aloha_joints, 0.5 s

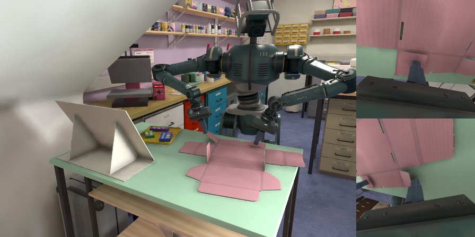R joints 72 66 -98 126 -102 59 -121, 333 -194 52, 1 31 -95, 0 -95 -31, 0. L joints 77 40 -110 119 69 -52 85, 332 62 21, 0 -33 -94, 1 -94 33, 0. Torso joints 406. Base. Camera 1531 105 484, -90 -34 -28, -34 94 -2
[1.347, 0.690, -1.914, 2.084, 1.201, -0.908, 1.482, 0.00, 1.251, 1.158, -1.702, 2.195, -1.773, 1.029, -2.106, 0.00, 0.406, 0.000, 0.000, 0.000]

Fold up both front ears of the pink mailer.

[1.330, 0.681, -1.921, 2.065, 1.194, -0.891, 1.476, 0.00, 1.277, 0.942, -1.692, 2.209, -1.833, 1.054, -1.862, 0.00, 0.405, 0.000, 0.000, 0.001]
